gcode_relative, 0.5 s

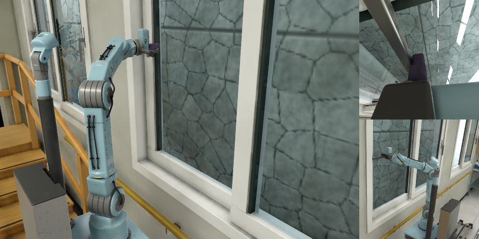R 463 231 1617, 100 0 1, -1 0 100, 0. Base. Camera -338 -951 1745, 59 74 -32, 78 -62 0

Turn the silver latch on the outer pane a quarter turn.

G91 G1 X0.1 Y25.9 Z-66.4 A0.0 B0.0 C0.0 S0.4
M100 (base) 0.0 -0.3 0.0
